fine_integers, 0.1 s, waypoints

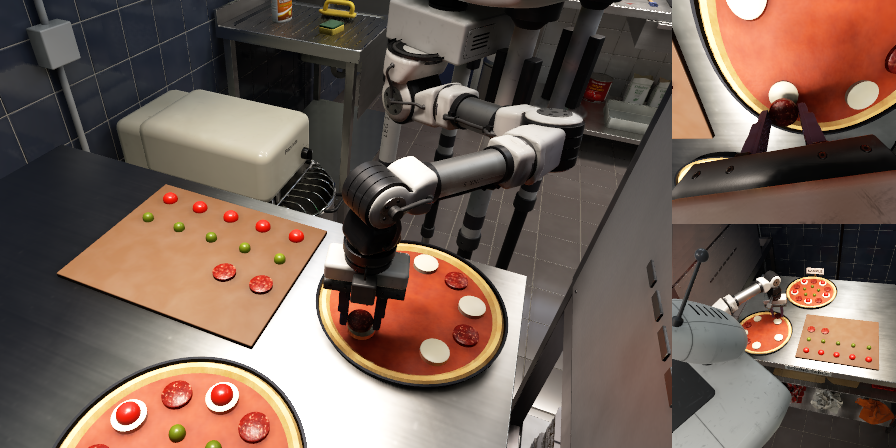R 671 320 58, 1 0 -100, -66 75 -1, 38. Base. Camera 1020 640 614, -52 -58 -63, -76 64 4
67124,32043,5788,-10974,29359,-71,3838,0,0,0

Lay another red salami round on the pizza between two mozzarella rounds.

65179,36812,4857,-10976,29367,-51,3814,-43,3,2
